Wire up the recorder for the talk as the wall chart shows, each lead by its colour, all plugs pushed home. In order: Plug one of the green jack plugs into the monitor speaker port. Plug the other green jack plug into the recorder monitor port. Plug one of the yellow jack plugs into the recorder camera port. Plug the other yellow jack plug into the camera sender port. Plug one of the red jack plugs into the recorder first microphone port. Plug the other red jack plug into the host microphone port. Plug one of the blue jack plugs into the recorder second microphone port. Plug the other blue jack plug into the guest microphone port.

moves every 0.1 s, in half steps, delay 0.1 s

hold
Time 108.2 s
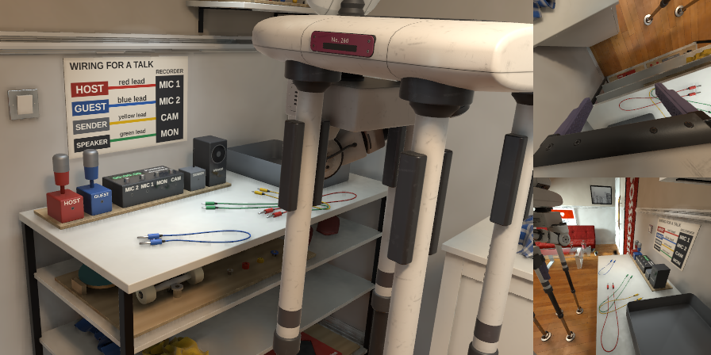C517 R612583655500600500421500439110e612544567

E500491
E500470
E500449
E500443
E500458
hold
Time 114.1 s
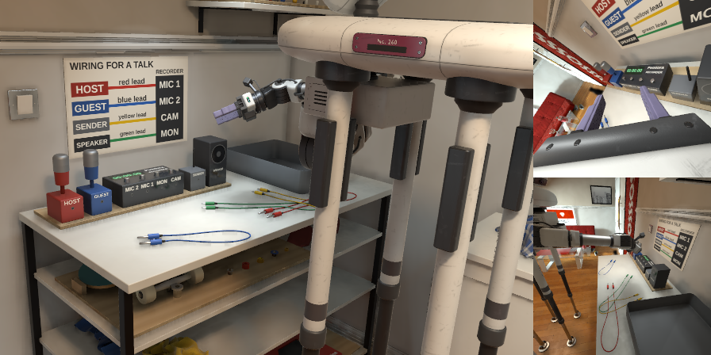C517 R466594665418554481502536593062e585547622

R554656465545454422500e455486519
R569630495546462425500e457496520
R570604515545470431500e462500519
R557568521535480447500e470500514
R538538519525488464500e479502511
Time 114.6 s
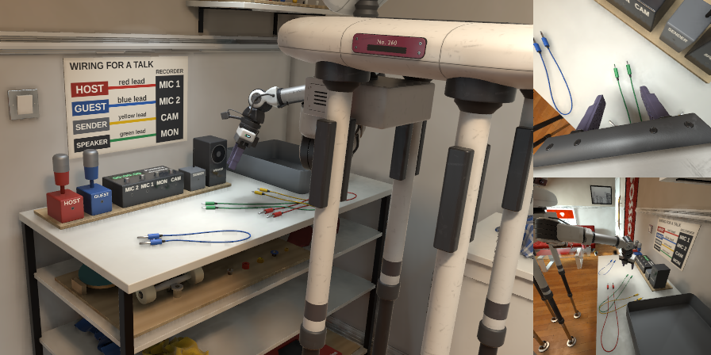C517 R481625663471595491484504599062e575546627

R519516512513494480500e487502506
R507504504
hold
hold
R494502501500502507500
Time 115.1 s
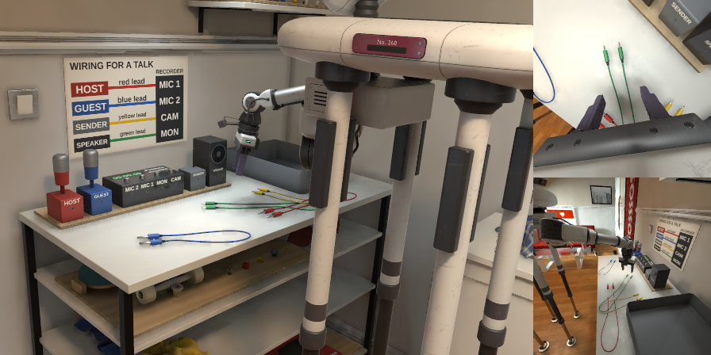C517 R484627664480598496481500598062e573547627

R488506500498502515500
R481512500494502525500
R471518501493502534500
R461526502493504542500
R455532501492504547500
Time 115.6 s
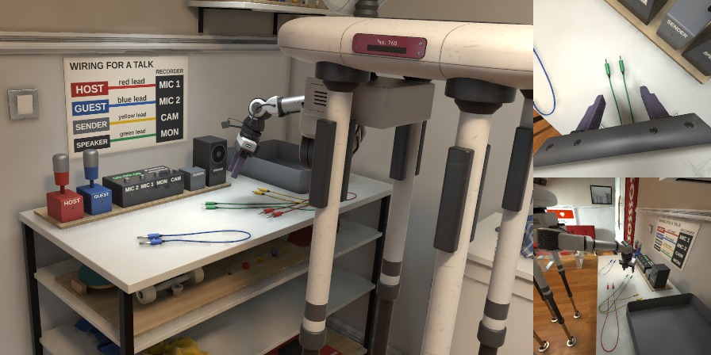C517 R478630665457590493484500599062e581559628

R451534500492504547500
R454532502494502541500
R467524501496502530500
R478514501497502520500
R488506500498500511500
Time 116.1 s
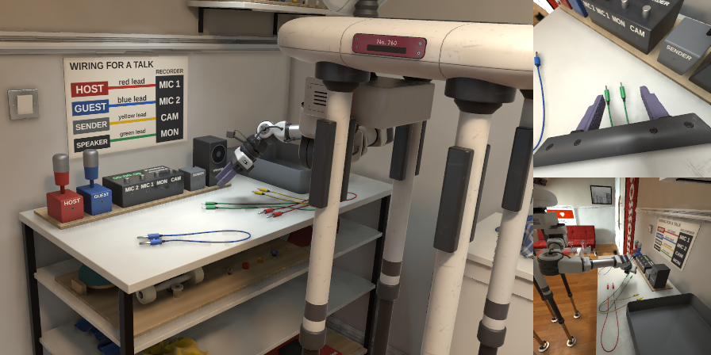C517 R468638665431572490486500599062e586581627

hold
hold
hold
R495512497500500500467
R490524496
R486532496
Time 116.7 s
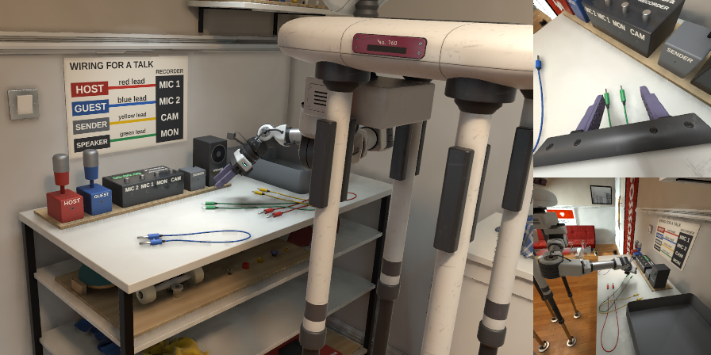C517 R467639665430570490485500599062e585584627

R487530499
R486530496
R486530496
R490530496
R496528500
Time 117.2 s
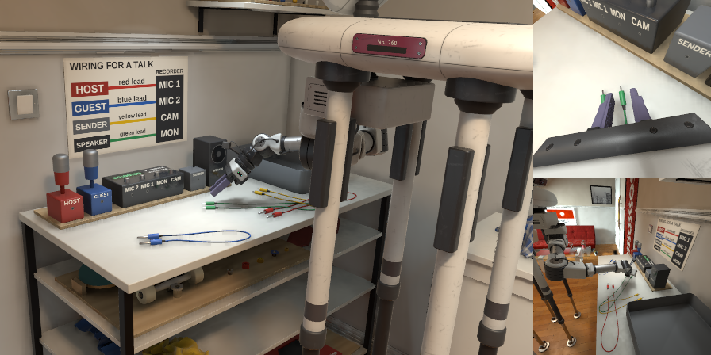C517 R463647664430570490485500599029e582588629

R500526500
R500524500
R500516500
R500508500
hold
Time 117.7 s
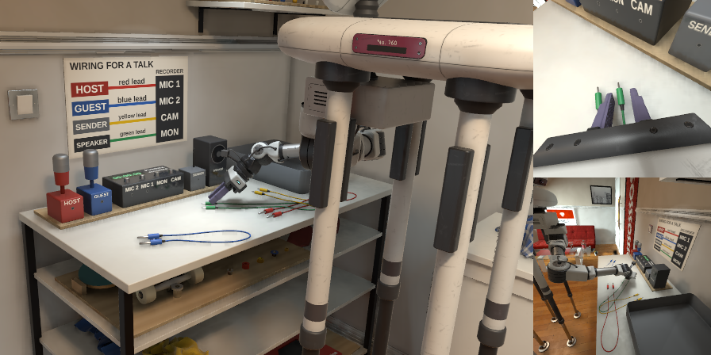C517 R463653664430570490485500599029e581591629

hold
hold
R500504500
R500506500
R500506500
hold
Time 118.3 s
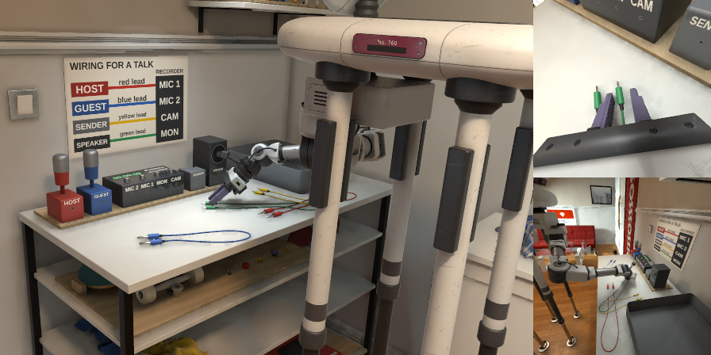C517 R463654664430570490485500599029e581591629

hold
hold
R500504500
R500506500
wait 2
R500506500499500497471
hold
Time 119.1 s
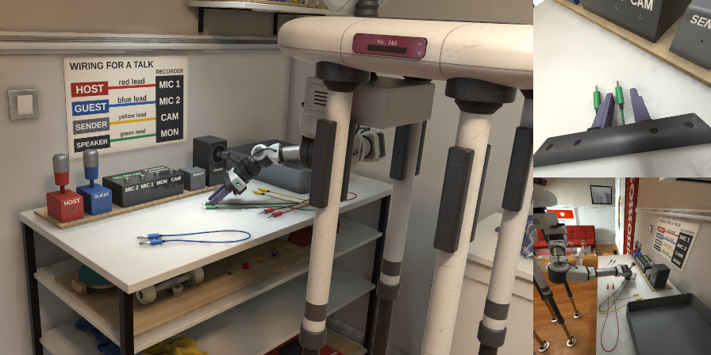C517 R463654664430570490485500599029e581591629

hold
hold
hold
hold
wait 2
R499490497
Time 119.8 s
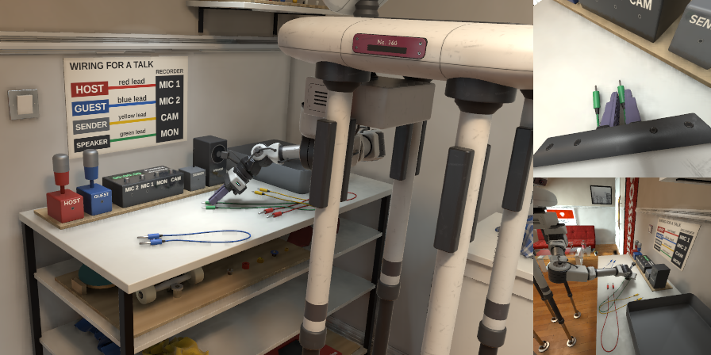C517 R463654665430571490486499599011e581591629

R498472499498502499500
R500454504500512500500
R504450512500524500500
R509460524500538500500
R516476538500548500500
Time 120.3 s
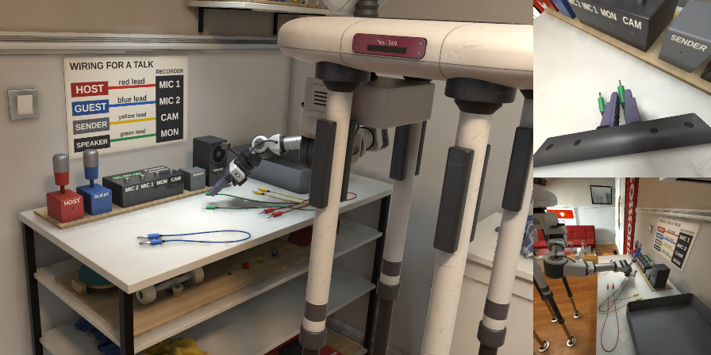C517 R464645667430571501502500600011e583579629

R528486557500554500500
R538488572500556500500
R543488583499554502500e462388498
R543486583499550502500e483448497
R536492583500548500500e507512500
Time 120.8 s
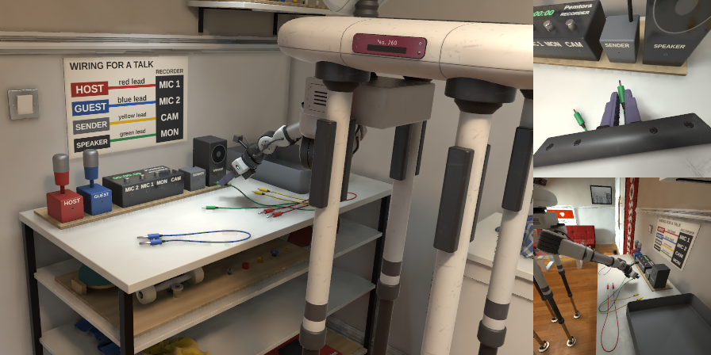C517 R473641685437571533547500588011e579555628

R526500584500544500500e507544507
R510506572500534500500
R496510549500520500500
R490510524
R494506510
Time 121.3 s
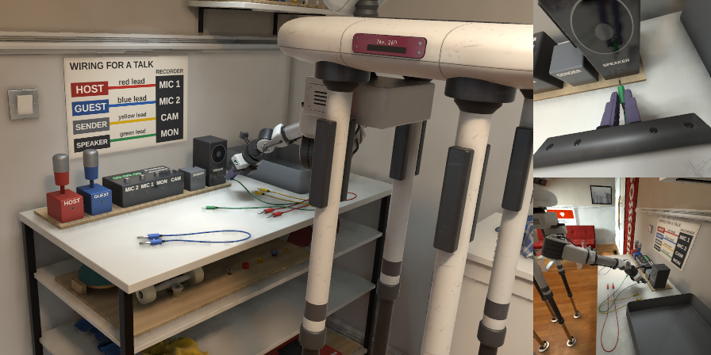C517 R476643700447571547567500574011e577564631

hold
hold
R500498500500502500500
R499490502500504500500
R499482506500504500500
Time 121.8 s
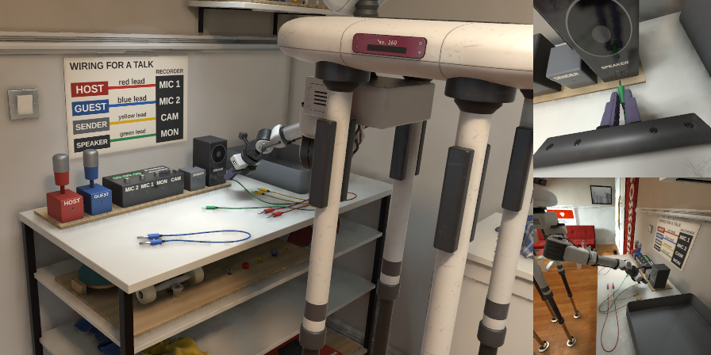C517 R475642700448570548568500573011e577564631

R496484510
R492494509
R490500508
R490500508
R490500508500502500500
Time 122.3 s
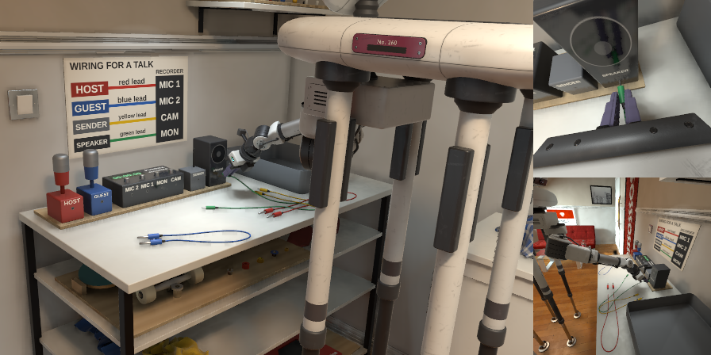C517 R473640703448570549569500573011e575563632

R492500509
R493500507
R492500505
hold
R496500502
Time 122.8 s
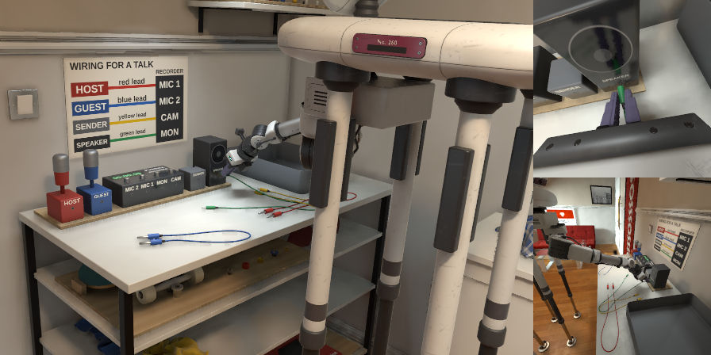C517 R472640704449571549569500572011e573564632

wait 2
R489500510
R482500515
R479500520
R476500523505500503500
R479498520
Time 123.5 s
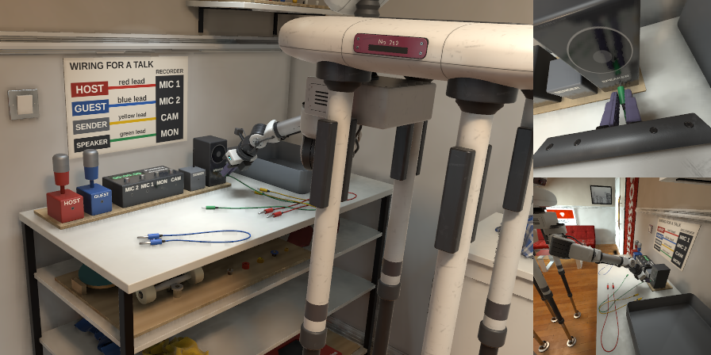C517 R471640705450572548569500572011e571564633

hold
hold
R494494506e500498500
R501494498502498504500e507494497
R502496497
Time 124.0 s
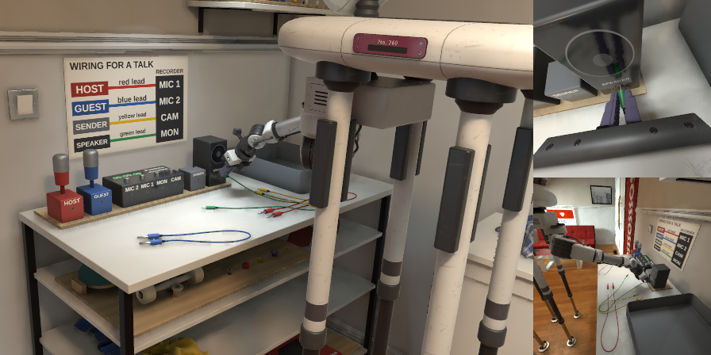C517 R471640706450571549569500572011e571563633

R501498498500500500500
hold
hold
R503502495
R505506491
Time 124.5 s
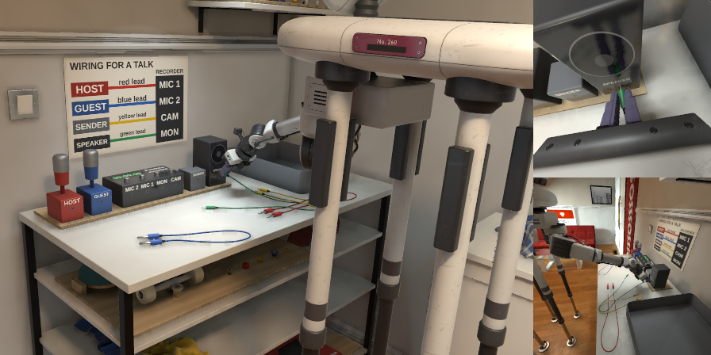C517 R471640705449571549569500572011e571563633

R502510492
R496512495
R494510499
R494504501
R495500504
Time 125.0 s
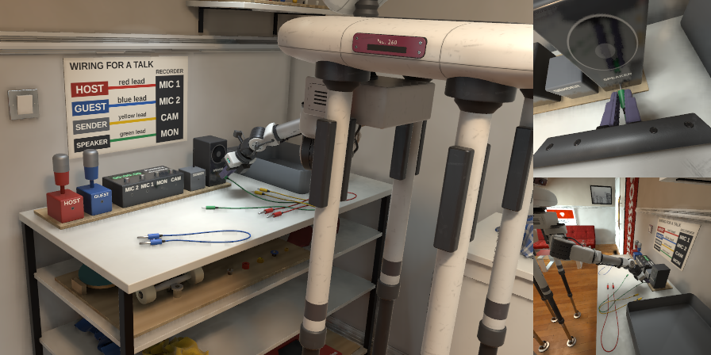C517 R471642704449571549569500572011e571565633

R493500507
R493500507
R492500505
hold
hold
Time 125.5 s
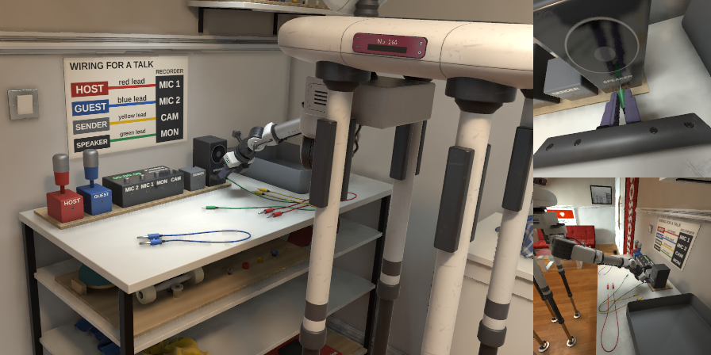C517 R470642705450572549569500572011e570565634

R499498502
R504498498
R506500494
R506500494
R502502497
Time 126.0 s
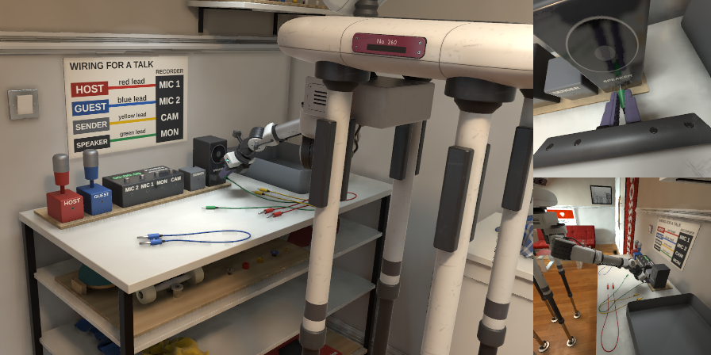C517 R471642704449571549569500572011e572565633

R499504502
R495506504
R491502506
R491500506
R491500506
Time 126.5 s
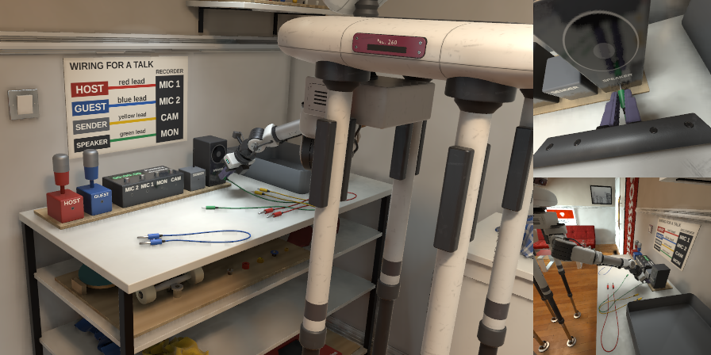C517 R470643705449571549569500572011e570566634

R494498506
hold
hold
R489498510
R483500516
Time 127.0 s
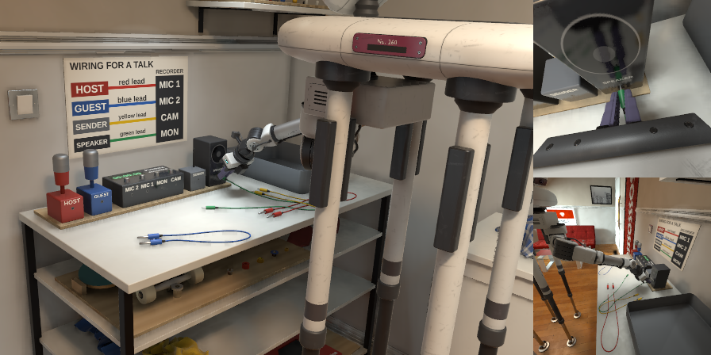C517 R469643705450572548569500572011e569566634

R480500518502500504500
R479500520504500505500
R479498520
R482498517
hold
